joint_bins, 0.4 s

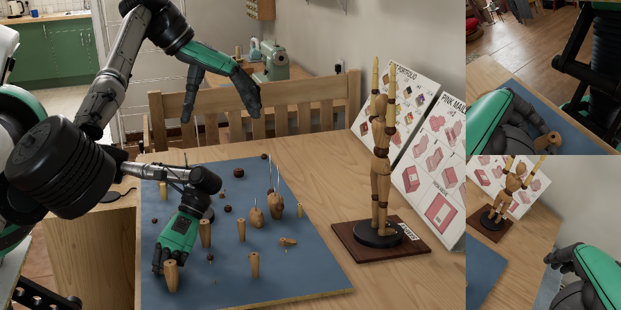R joints 120 37 -73 100 -99 101 -120, 488 -94 421, 0 0 -100, 100 0 0, 96, tips 15 -12 123, 21 106 124, 4 106 125, -13 107 122, -28 104 102. L joints 51 34 -57 95 97 -97 -53, 343 77 27, -36 17 -92, 42 91 0, 5, tips 15 -32 124, 16 -60 124, 6 -44 65, -10 -41 58, -22 -41 53. Torso joints 255. Base. Camera 391 -965 679, 12 93 -36, 98 -16 -7

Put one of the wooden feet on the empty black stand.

128 128 128 128 128 128 128 255 128 128 128 128 128 128 128 128 128 128 128 128 128 128 128 130 130 132 133 131 127 135 0 128 126 128 128 130 128 128 127 127 128 127 127 128 128 127 128 128 128 128
